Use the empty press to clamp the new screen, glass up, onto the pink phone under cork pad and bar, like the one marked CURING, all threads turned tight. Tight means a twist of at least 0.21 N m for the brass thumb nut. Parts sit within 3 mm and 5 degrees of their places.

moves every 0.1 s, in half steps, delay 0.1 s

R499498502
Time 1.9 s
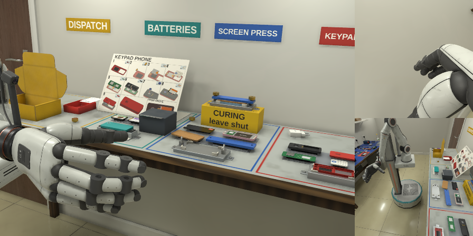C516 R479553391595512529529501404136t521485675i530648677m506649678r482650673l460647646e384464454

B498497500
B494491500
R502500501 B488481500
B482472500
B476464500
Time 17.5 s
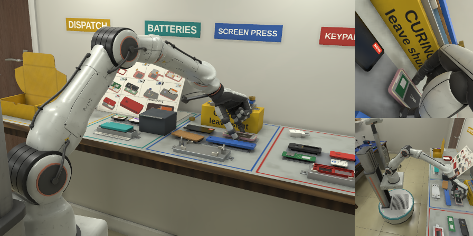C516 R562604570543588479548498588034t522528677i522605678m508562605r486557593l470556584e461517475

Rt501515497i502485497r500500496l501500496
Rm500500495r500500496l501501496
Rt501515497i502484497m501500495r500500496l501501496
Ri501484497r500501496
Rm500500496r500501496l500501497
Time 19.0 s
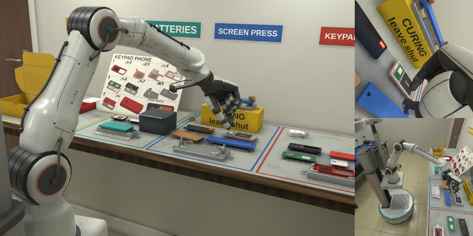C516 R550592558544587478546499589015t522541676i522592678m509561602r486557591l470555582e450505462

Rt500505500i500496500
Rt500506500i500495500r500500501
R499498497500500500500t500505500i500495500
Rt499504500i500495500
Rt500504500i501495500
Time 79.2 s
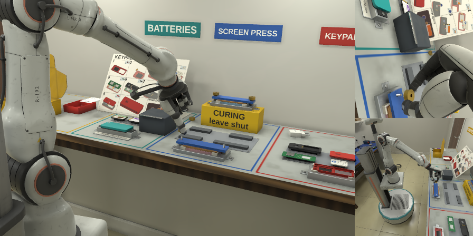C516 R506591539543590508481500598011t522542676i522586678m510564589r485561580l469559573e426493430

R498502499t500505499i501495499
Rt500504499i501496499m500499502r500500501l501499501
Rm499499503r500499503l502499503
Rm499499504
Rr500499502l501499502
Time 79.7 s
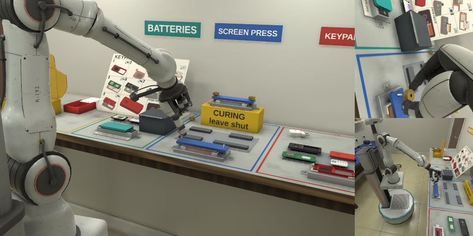C516 R505591539543590508481500598011t522542676i522587678m509563593r485560583l469558575e426493430

hold
R498500499
Rm500500502r500500501l501500501
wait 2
R499504502502500501500
R501510503503500502500
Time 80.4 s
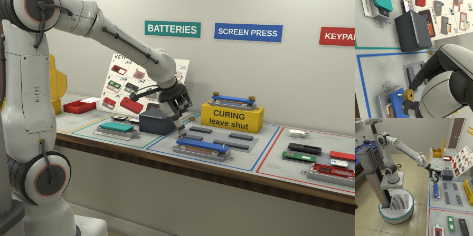C516 R505591539543590508481500598011t522542676i522587678m509563595r486560584l470557576e427493430

R500512500
R498506499
R498504499
R500504500
R501506498
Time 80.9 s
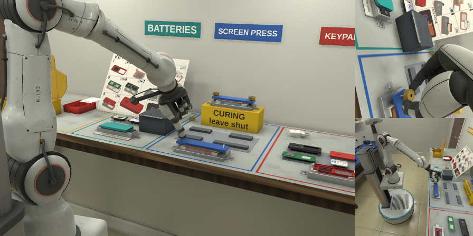C516 R505594540542590509481499598011t522542676i522587678m509563595r486560584l470557576e427493431

R501506498
R498504499
R498504499
hold
hold
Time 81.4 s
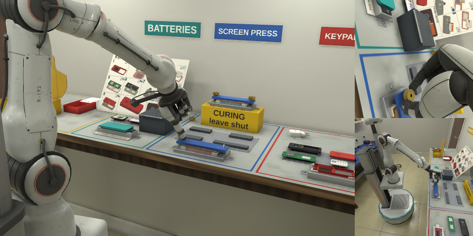C516 R505596540542590509481499598011t522542676i522587678m509563595r486560584l470557576e428493431

hold
Rt500502500i500498500
Rt501500500i500499500l500500501
Rt500499500i500501500l500500501
Rt500498500i500501500l500500499
Rt500498500i500502500l500500499
Rt500497500i500503500
Rt500495500i499507500m500500503r500500503l501500502
Rt500497500i499507500r500497505l500501504
Rm500501505r500497505l500500504
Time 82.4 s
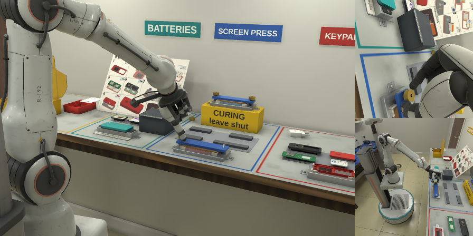C516 R505596540542590509481499598021t522536676i522595678m509563597r486559587l469557578e428493431

Rm500500503r500498505
R502498501498500506500m500500503l501500502
R503496502497500517500m500500503r500500503l501500502
R507496504496500526500m500500503r500501502
R508498503494500529500m500500503l500499502
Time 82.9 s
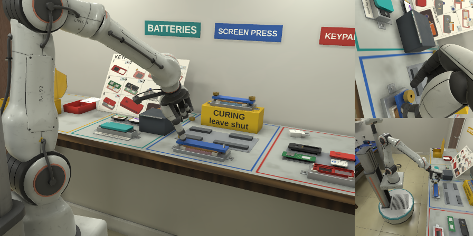C516 R505595540532594507481499598022t522536676i522597678m509563602r486557593l469557582e431494435

R508498503492500531500r500500501
R507496504494500532500m500499502l501499501
R507498504495500530500l501499501
R507500504494500529500
R493500512494500520500
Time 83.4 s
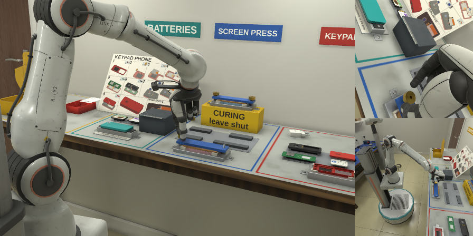C516 R506595541504600501481499598022t522536676i522597678m509562605r486557594l470556584e443497444

R466500524498500511500
R459498538t500502500
R480496554
R512498552t498508499
R544500532t496507499
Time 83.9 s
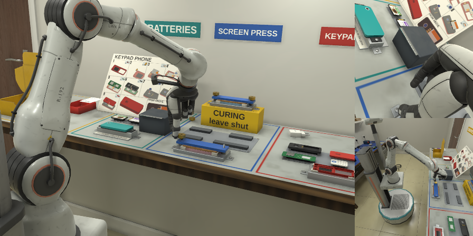C516 R501595552499600500481500598022t526536677i522597678m509562605r486557594l470556584e446499450

R554498501t494503499
R544498468
R518498450t497497500
R484500447t500495501
R457498466t502494502
